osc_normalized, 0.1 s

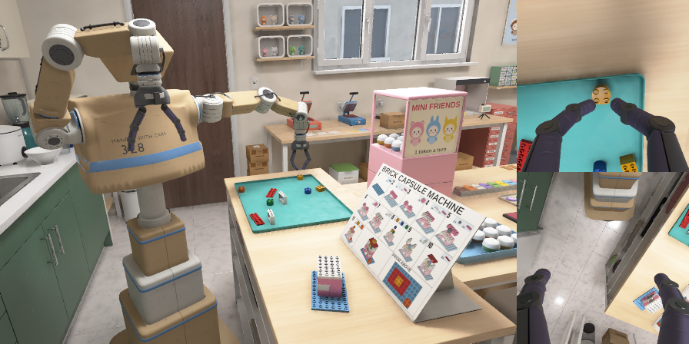R 342 -55 419, 0 0 -100, 0 100 0, 126, tips 0 -74 146, 0 74 147. L 14 783 70, 0 0 -100, 47 88 0, 18, tips 0 18 146, 0 -17 147. Base. Camera 1234 -363 629, -77 55 -33, 60 80 -4

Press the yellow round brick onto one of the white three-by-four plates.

[0.000, 0.000, 0.000, 0.000, 0.000, 0.000, -1.00, 0.000, 0.000, 0.000, 0.000, 0.000, 0.000, 0.000, 0.000, 0.000, 0.000, 0.000, 0.000, 0.71, 0.000, 0.000, 0.000, 0.000, 0.000, 0.000, 0.000, 0.000, 0.000]
